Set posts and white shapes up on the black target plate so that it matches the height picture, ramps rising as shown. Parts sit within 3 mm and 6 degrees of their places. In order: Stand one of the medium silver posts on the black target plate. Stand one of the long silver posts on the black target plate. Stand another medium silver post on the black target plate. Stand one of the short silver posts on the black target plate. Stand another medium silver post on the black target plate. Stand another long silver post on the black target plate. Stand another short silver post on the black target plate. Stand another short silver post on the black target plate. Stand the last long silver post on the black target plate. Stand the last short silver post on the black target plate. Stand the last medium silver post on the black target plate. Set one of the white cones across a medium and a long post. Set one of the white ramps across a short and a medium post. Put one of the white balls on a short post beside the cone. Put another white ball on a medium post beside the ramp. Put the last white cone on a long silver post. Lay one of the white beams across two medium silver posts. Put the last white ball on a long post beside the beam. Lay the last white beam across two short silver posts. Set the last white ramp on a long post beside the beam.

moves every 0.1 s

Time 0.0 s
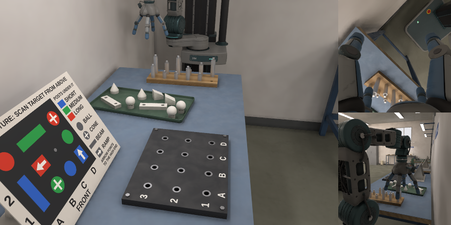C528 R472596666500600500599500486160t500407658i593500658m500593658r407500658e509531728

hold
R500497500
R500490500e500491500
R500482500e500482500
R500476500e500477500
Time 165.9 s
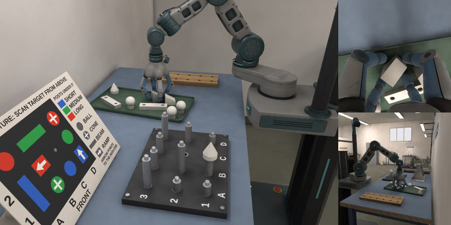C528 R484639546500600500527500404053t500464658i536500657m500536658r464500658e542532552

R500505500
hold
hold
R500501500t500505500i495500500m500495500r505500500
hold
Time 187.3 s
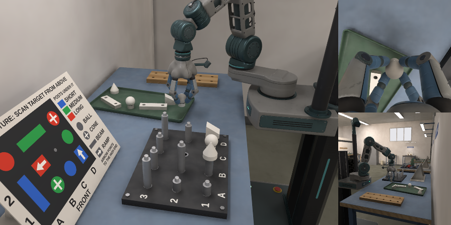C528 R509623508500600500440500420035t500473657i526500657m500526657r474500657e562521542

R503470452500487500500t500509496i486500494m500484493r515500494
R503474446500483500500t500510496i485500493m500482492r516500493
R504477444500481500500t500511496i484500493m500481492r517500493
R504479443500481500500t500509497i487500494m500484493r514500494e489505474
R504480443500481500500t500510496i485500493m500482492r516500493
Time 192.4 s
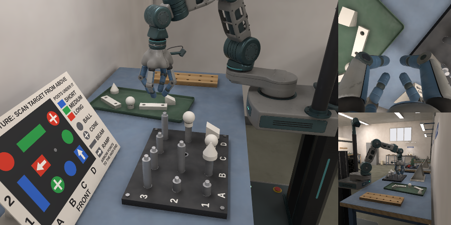C528 R484610496497600498459497409038t500472658i529500658m500529657r471500657e547526531

R463504549500515503500
R464505549500515503500
R464505550500514502500
R464505550500514502500
R464505549500514503500
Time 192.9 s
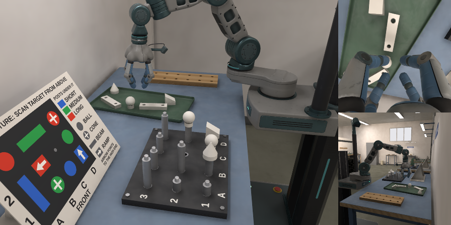C528 R465613523493600499437495423039t500471657i529500658m500529657r472500657e538531539

R464504549500514503500e478516517
R463504549500514503500e476519517
R463505550501514502500e474523515
R463507548501512502500
R464509548501510502500
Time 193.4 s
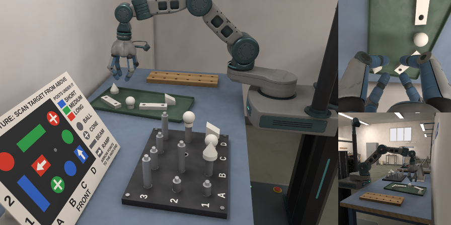C528 R448615547490600501421493439039t500471657i529500658m500529657r472500657e524542547

R467514545501507502500
R472519537500504502500
R479521525
R488520513
R495515504
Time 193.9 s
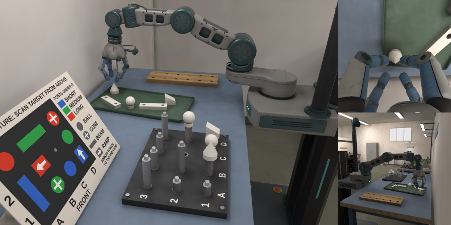C528 R434625567489599502416491447039t500471657i529500658m500529657r472500657e512559553

hold
hold
hold
hold
R500504498501500500500
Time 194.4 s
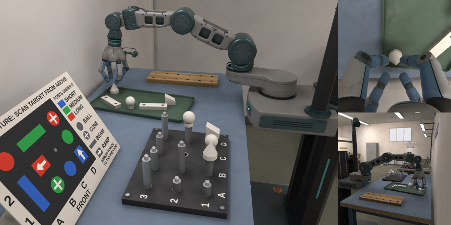C528 R433626567488599502416491446039t500471657i529500658m500529657r472500657e512559553

R499508497502500500500
R499512497
R500515498
R501516500
R500514500t500504500i497500500m500497500r503500500
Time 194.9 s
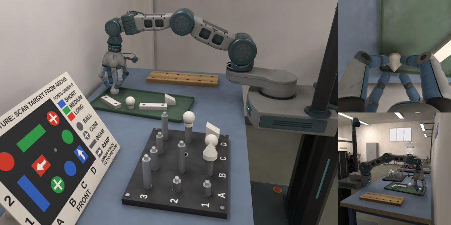C528 R433633566488599504416492446039t500471657i529500658m500529657r472500657e512560552

R500511500t500503499i494500498m500495498r505500498
R500507500t500503500i497500500m500497500r503500500
R501503500t500504499i493500498m500493498r506500498
R502501499t500499501i501500501m500501501r498500501
R502500498500500499500t500503499i494500498m500495498r505500498
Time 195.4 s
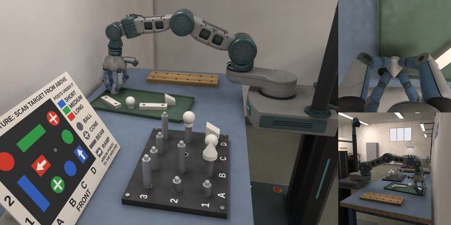C528 R433636565488599504416492446028t500476657i523500657m500523656r476500656e512560552

R503500496499500498500t500499501i502500501m500502501r498500501
R504500495499500498500
R505500496500500498500i504500501
R506500496500500498500i502500501m500502501r498500501
R505500494499500497500i501500500r499500500
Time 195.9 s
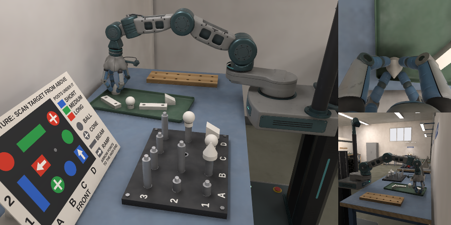C528 R436636563492600503416494446031t500475658i525500657m500525657r475500657e512560551

R505500495
R503500497500500498500
R503500498r501500500
Rt500494500i506500500m500506500r495500500
Rt500491500i509500500m500509500r492500500
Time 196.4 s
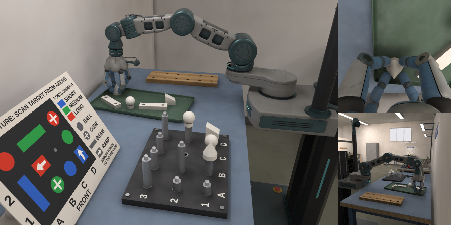C528 R437636562494600502416497446033t500474658i526500657m500526658r474500657e512560551

Ri508500500m500508500r491500500
Rr495500500
hold
hold
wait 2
R499500500499500500500
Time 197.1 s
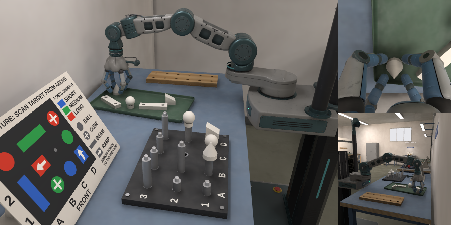C528 R437636562494600502416497446049t500466658i534500657m500534658r466500657e512560551

hold
R498502501
R498504501500500499500
R499506501
R500507500
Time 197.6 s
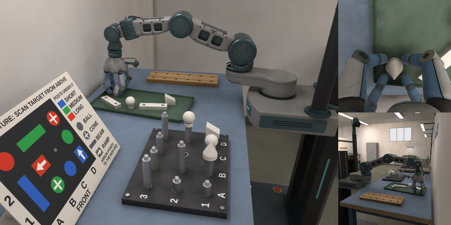C528 R437638562496600502416497446049t500466658i534500657m500534658r466500657e510562551

R500505500
R500504500
hold
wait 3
Rt500506500i495500500m500495500r504500500
hold
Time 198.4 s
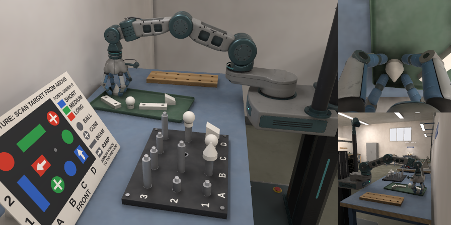C528 R437639562496600502416497446048t500467658i533500657m500533658r466500657e510563551

Rm500495500r504500500
R499501500t500506500i495500500m500495500r504500500
Rt500506500i495500500m500495500r504500500
Rt500501500m500498500r504500500
Rt500503498i497500499m500496498r503500499
Rt500508496i491500496m500488495r509500496
Rt500513495i484500493m500482492r516500493
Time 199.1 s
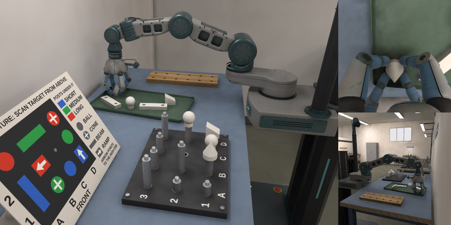C528 R437639562496600502416497446036t500473657i527500657m500528658r472500657e510563551

Rt500513495i482500492m500480491r518500492
R500497501
R500491500t500512495
R502482496
R506474489
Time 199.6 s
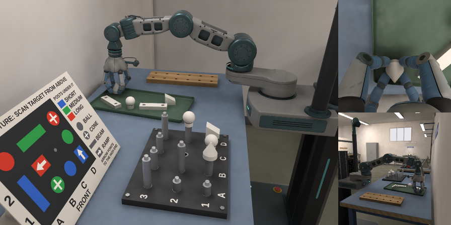C528 R437636561496600501416497446034t500474657i526500657m500527657r473500657e511561551

R513470477500499500500
R521471463500497500500
R527474453500493500500e526464485
R530479449500490500500
R531482449499487499500
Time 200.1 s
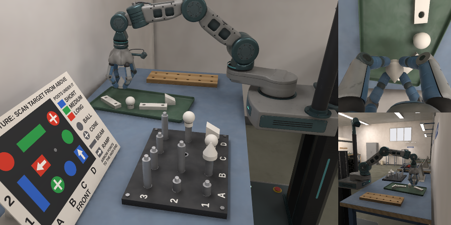C528 R448622542494600502421496439034t500474657i526500657m500527657r473500657e522544543

R530484447499486499500
R530485446500485499500
R530484446500485499500
R530484447500486499500
R530485447499486499500
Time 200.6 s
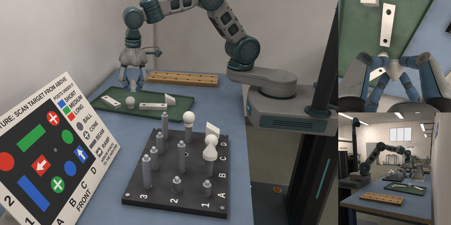C528 R463614514494600500439497421034t500474657i526500657m500527657r473500657e534533533

R531485447499486499500
R530484447500486499500
R530484447500486499500
R530485447500485500500
R530486447500487500500
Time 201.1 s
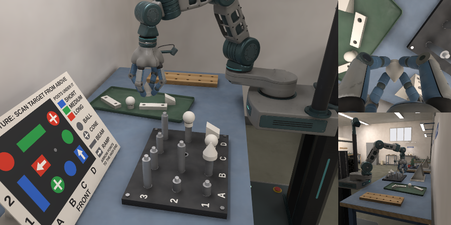C528 R477607488495600499459497409034t500474657i526500657m500527657r473500657e543528523

R531487447500489499500
R528493450500492499500
R525502457
R518509468499498500500
R510514483
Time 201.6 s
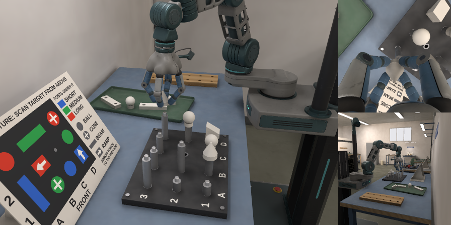C528 R492604461495600498473497404034t500474657i526500657m500527657r473500657e546528512

R504513494
R501507499
hold
hold
hold
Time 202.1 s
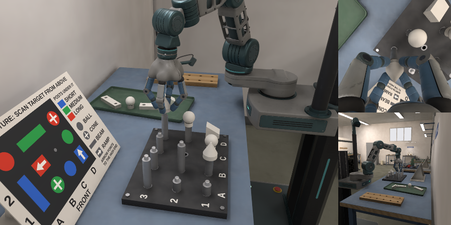C528 R493608460495600497474496404034t500474657i526500657m500527657r473500657e546528511

R500501501
R500502502500500499500
R500503502
R499503502501501499500
R500504501
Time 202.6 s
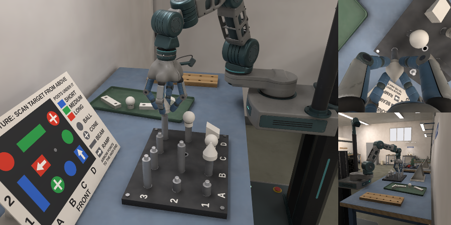C528 R493609460497600498473497404034t500474657i526500657m500527657r473500657e545529511

R500505500500500500500
R500505500
R500506500
R500506500
R500506500e498504501
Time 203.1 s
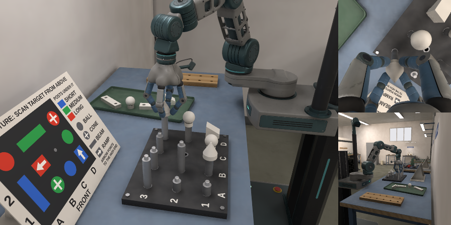C528 R493612460497600498473497404034t500474657i526500657m500527657r473500657e545529511

R500504500
hold
R500501500
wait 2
Rt500506498i491500496m500490496r509500497
Rt500499500i501500500m500499500r501500500
Rt500498500i502500500m500502500r498500500
Rt500496500i504500500m500504500r496500500
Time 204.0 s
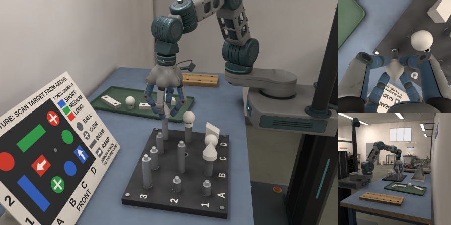C528 R493613460497600498473497404036t500473657i527500657m500528658r472500657e544530511

Rt500494500i506500500m500506500r493500500
Rt500494500i506500500m500506500r493500500
Ri504500500m500503500r497500500
hold
R500496500
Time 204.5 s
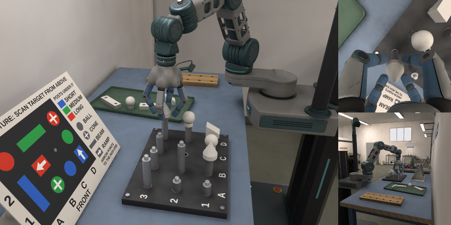C528 R493613460497600498473497404049t500466657i534500657m500534658r465500657e544530511

R500488500
R500478502
R499472504
R496476514t500495500i506500500m500505500r495500500
R492487528500502500500
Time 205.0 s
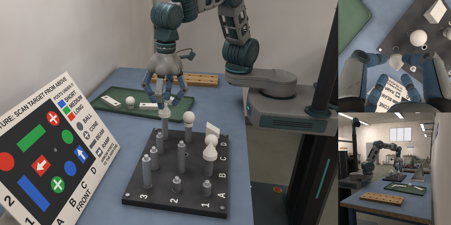C528 R493604462496600498473497404050t500466657i534500657m500534658r466500657e546528514

R489501543500506499500
R487512552501511499500t500498500
R485519556501516499500
R485523556501518499500
R486525556500519498500
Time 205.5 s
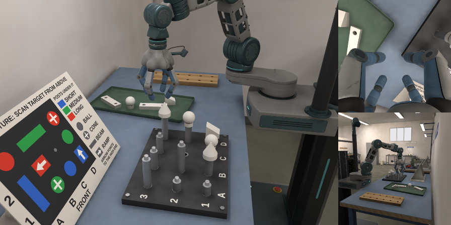C528 R486609489498600499453498412060t500461657i540500657m500539658r461500657e546527527

R486526556500519498500
R485527555501519499500
R486529554501518499500
R488531548500514499500
R490532540500509500500
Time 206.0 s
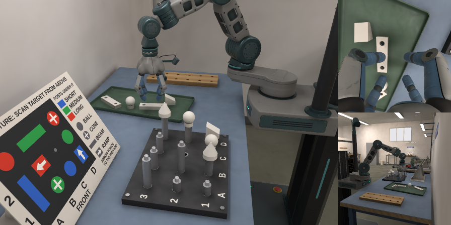C528 R479623515501600500429500430060t500460657i540500657m500539658r461500657e541529538

R493530527
R496525514
R499516505
hold
R500501500500501500500
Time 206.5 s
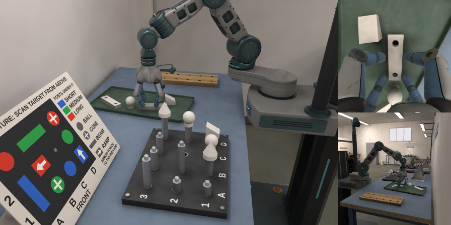C528 R477635525500600500425500433060t500460657i540500657m500539658r461500657e537533540

hold
hold
R500502499
R500505499500500501500
R500509499
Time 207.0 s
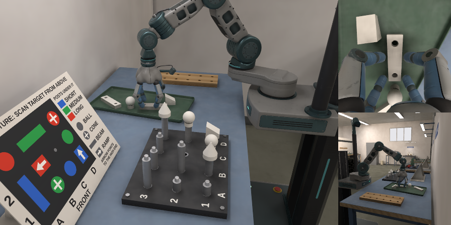C528 R477636525500600500425500434060t500460657i540500657m500539658r461500657e536533540

R500510500e498506502
R500508500
R500506500
hold
hold
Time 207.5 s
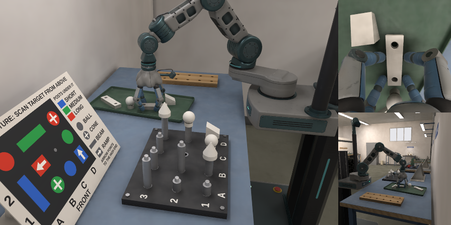C528 R477640525500600500425500434059t500460657i540500657m500539658r461500657e535535540

Rt500505500i495500500m500495500r504500500
hold
Rr504500500
Rt500505500i495500500m500495500r504500500
Rt500505500i495500500m500495500r504500500
Rt500501500m500494500r501500500
Rt500504498i494500498m500493497r506500498
Rt500509496i487500495m500486494r513500495
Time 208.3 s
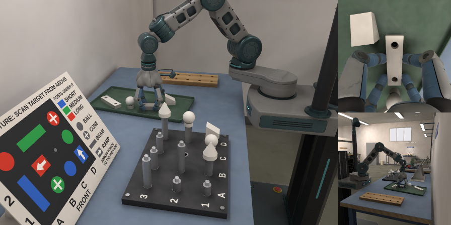C528 R477639525500600500425500434050t500465658i534500658m500534658r465500658e535535540

R501501501t500513495i482500492m500481492r519500493
R501494501
R500486499t500511496
R500474494
R501465486
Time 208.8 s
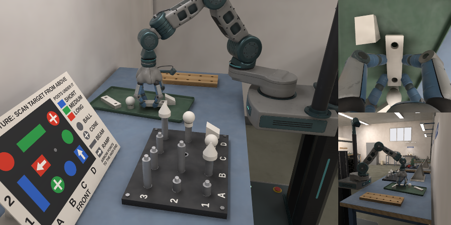C528 R477634524500600500425500434046t500467657i532500657m500532657r467500657e538533540

R503459473501496500500
R505458460501491500500
R505462451500483499500
R505468449500476499500
R505473450500471500500
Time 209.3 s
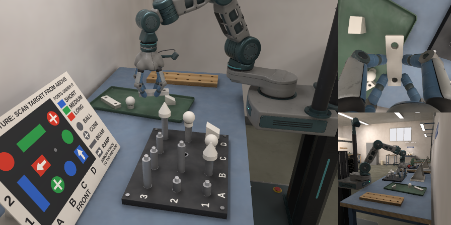C528 R479614504500600500442500419045t500467657i532500657m500532657r467500657e542529532

R506476450500470500500
R506478449500471500500
R505480449500471500500
R505481449500471500500
R506482449500471499500
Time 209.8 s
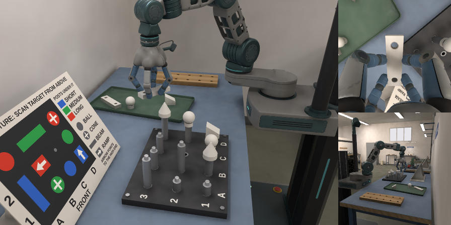C528 R481602477499600500492500400045t500467657i532500657m500532657r467500657e541530518

R506484448500471500500
R506485447500471500500
R506486446500471500500
R506489444500472500500
R506495441500478500500e497514450
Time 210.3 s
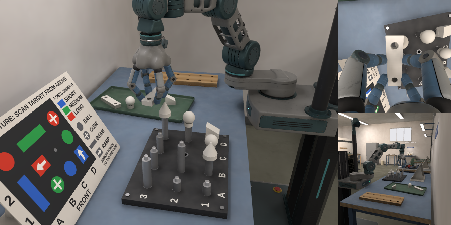C528 R484595448500600500544500410045t500467657i532500657m500532657r467500657e536536497

R507501441500486500500e502511446
R506514452500493501500e501514460
R504527467e497518479
R500538486e497513495
R500543496e498506503
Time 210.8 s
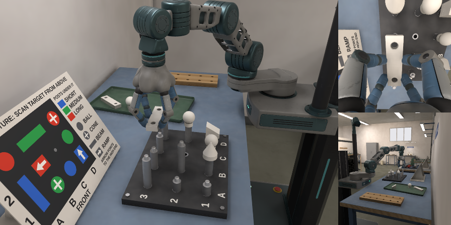C528 R486604427500600501556501417045t500467657i532500657m500532657r467500657e535543480

R501538499e499504504
R500525502499501500500
R499512503
hold
R500500500
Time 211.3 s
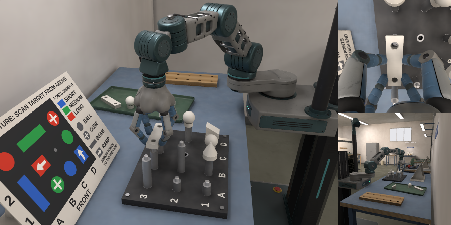C528 R486616427500600500555500417045t500467657i532500657m500532657r467500657e534545481

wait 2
R500500501
R500501501
R500502501
R501502500500499499500
R501503500
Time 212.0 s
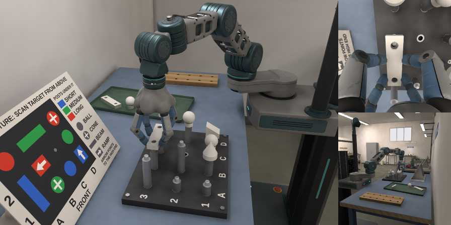C528 R486617427500600500556500417045t500467657i532500657m500532657r467500657e534545481

R500505500
R500506501
R500506501i484499493m499483493r517499493
R500505500
R500505500i484499493m499483493r517499493
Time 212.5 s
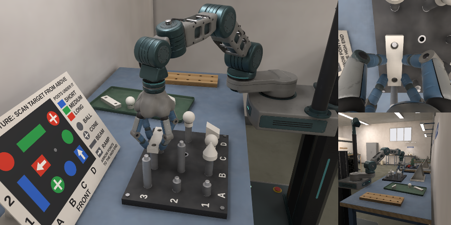C528 R486620427501600500556500417045t500467657i532500656m500532657r467500657e533546481

R500504500t500510497i484499494m499483494r517499494
R500503501i484499494m499483494r517499494
Ri484499494m499483494r517499494
Ri484499493m499483493r517499493
Ri484499493m499483493r517499493
Ri484499493m499483493r517499493
Ri484499494m499484494r517499494
Rt500505498i492499497m499492497r509499497
Rt500499500i500500501m500499500r499500500
Rt500498500i502500500m500502500r498500500
